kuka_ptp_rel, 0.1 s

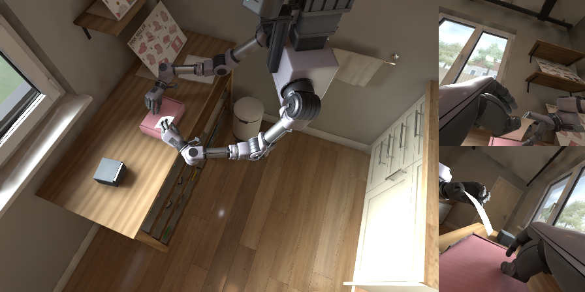R joints 41 7 51 76 -65 -71, 684 -128 93, 24 56 -79, 52 62 59, 4, tips 21 33 124, 22 60 125, 5 44 74, -11 40 66, -27 37 59. L joints 17 -2 80 101 -51 -50, 594 6 173, 22 -95 -22, -69 1 -72, 16, tips 15 -31 125, 22 -62 125, 5 -62 125, -11 -40 66, -27 -38 59. Torso joints 659. Base. Camera 399 760 1286, -4 -47 -88, -99 12 -2

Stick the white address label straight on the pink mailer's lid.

R: PTP_REL {A1 0.53, A2 0.92, A3 -1.15, A4 0.92, A5 -0.60, A6 -0.82}
R: GRIP(19.8)
R: SET_thumb({thumb_x -2.0, thumb_y 0.3, thumb_z -0.1})
L: PTP_REL {A1 -0.10, A2 -0.02, A3 0.11, A4 -0.04, A5 0.01, A6 0.04}
L: GRIP(16.4)
